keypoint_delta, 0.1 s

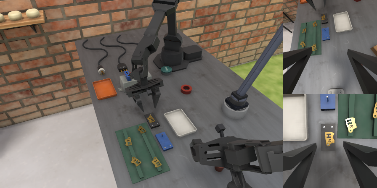R 15 579 581, 16 95 -27, -91 4 -41, 50. L 160 481 323, -29 74 61, 96 20 22, 66. Camera 648, -2 66 75, 100 2 0

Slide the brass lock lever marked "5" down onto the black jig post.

R497474505495500497504499501 L500500500
